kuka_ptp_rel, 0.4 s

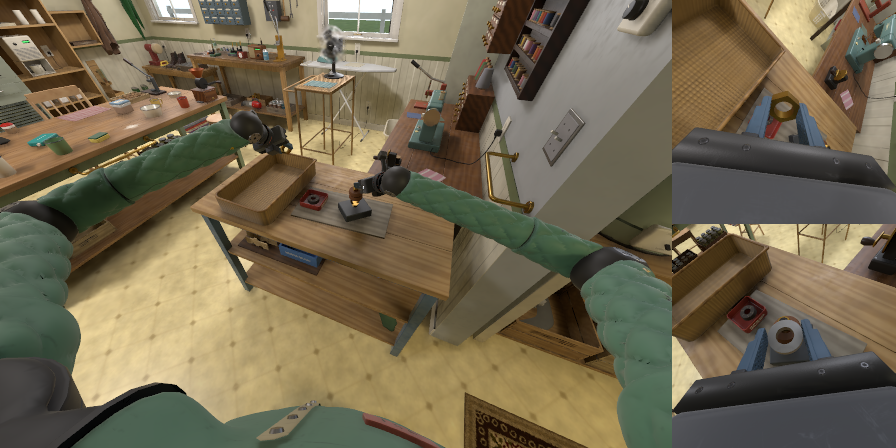R joints 61 37 -72 109 32 -52 -135, 854 5 992, 70 46 -55, 55 -84 0, 47. L joints 64 57 -62 107 -129 58 67, 902 307 1088, 73 -20 -65, 10 -91 39, 35. Torso joints 726. Base. Camera 145 13 1487, 70 9 -71, 13 -99 0

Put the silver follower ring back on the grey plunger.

R: PTP_REL {A1 0.76, A2 -1.93, A3 -0.28, A4 -2.94, A5 0.50, A6 0.74, A7 -0.74}
R: GRIP(36.9)
L: PTP_REL {A1 0.04, A2 0.02, A3 0.02, A4 0.17, A5 -0.08, A6 0.12, A7 0.12}
L: GRIP(0.0)
